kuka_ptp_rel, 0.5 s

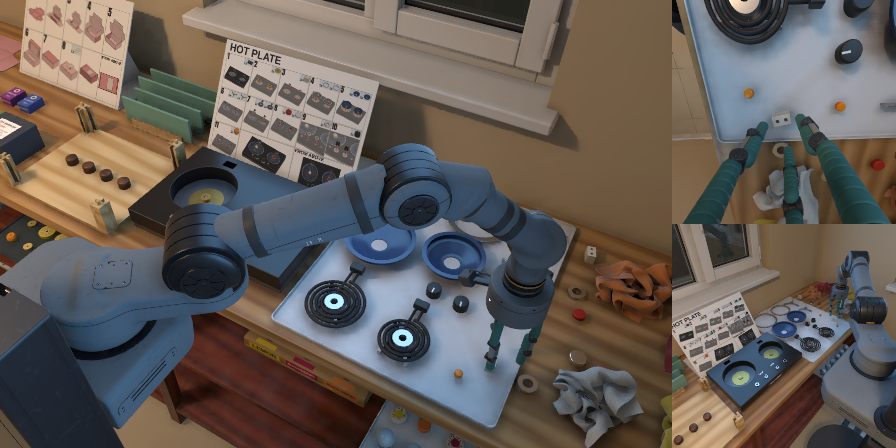R joints 51 2 66 65 -16 55 -17, 454 -509 54, 1 -4 -100, 76 65 -1, 51. Torso joints 831. Base. Camera -228 -544 982, 62 35 -70, 50 -87 1

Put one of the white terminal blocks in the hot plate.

PTP_REL {A1 -0.11, A2 0.15, A3 2.32, A4 -0.78, A5 0.45, A6 -1.84, A7 0.69}
GRIP(25.6)
